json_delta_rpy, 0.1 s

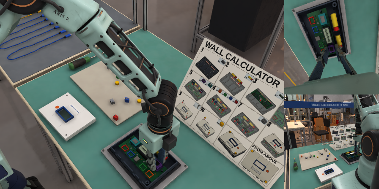R 442 -295 54, 0 0 -100, 100 0 0, 27. Base. Camera 140 -582 790, 44 52 -73, 76 -65 0

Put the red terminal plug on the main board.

{"arm": {"position": {"x": 0.1, "y": 0.1, "z": 4.0}}}
